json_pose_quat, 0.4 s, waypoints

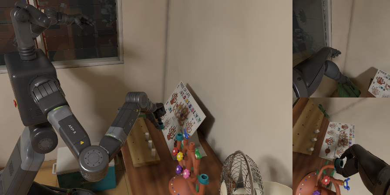R 443 -345 280, 37 -32 -87, 67 75 1, 16, tips 15 24 124, 15 65 126, 7 45 62, -10 42 56, -22 42 51. L 383 333 576, 65 -39 -66, -70 -64 -31, 96, tips 15 12 123, 21 -106 124, 4 -106 125, -13 -107 122, -28 -104 102. Base. Camera -118 -1155 971, 45 75 -49, 86 -51 1
{"right": {"position": [0.443, -0.345, 0.280], "rotation": [0.238, 0.345, 0.903, -0.088], "gripper": 0.016, "thumb": [0.015, 0.024, 0.124], "index": [0.015, 0.065, 0.126], "middle": [0.007, 0.045, 0.062], "ring": [-0.010, 0.042, 0.056], "little": [-0.022, 0.042, 0.051]}, "left": {"position": [0.383, 0.333, 0.576], "rotation": [0.023, 0.805, -0.424, 0.414], "gripper": 0.096, "thumb": [0.015, 0.012, 0.123], "index": [0.021, -0.106, 0.124], "middle": [0.004, -0.106, 0.125], "ring": [-0.013, -0.107, 0.122], "little": [-0.028, -0.104, 0.102]}, "base": [0.000, 0.000, 0.000]}

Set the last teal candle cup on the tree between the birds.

{"right": {"position": [0.472, -0.488, 0.333], "rotation": [0.230, 0.420, 0.871, -0.111], "gripper": 0.001, "thumb": [0.016, 0.033, 0.123], "index": [0.017, 0.056, 0.123], "middle": [0.007, 0.045, 0.063], "ring": [-0.011, 0.042, 0.057]}, "left": {"position": [0.383, 0.333, 0.577]}}
